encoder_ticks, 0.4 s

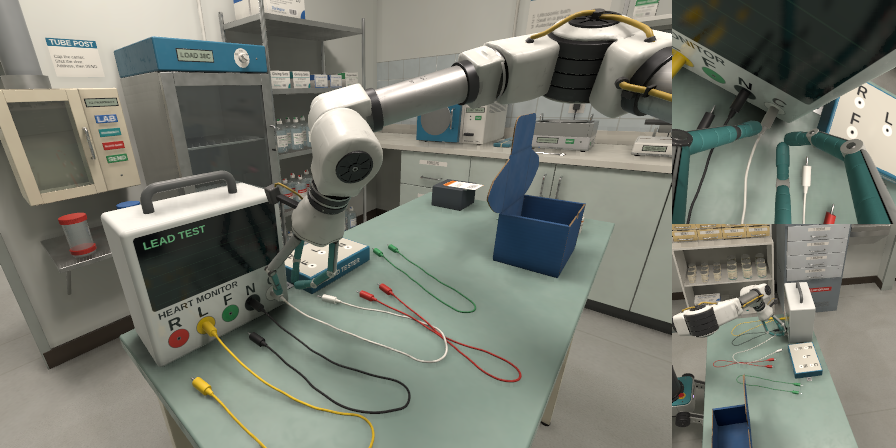R joints 126 31 -118 92 -96 63 -24, 720 -100 68, 49 -4 -87, -7 -100 1, 19, tips 0 -35 199, 6 3 200, -5 1 199. Torso joints 220. Base. Camera 291 231 387, 65 -67 -36, -73 -68 -4
3478,2400,711,3090,954,2762,1778,19,0,-35,199,6,3,200,-5,1,199,220,0,0,2048

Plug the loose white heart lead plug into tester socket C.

3526,2599,657,3259,932,2700,1534,19,0,-35,199,5,3,199,-6,3,199,218,0,0,2048
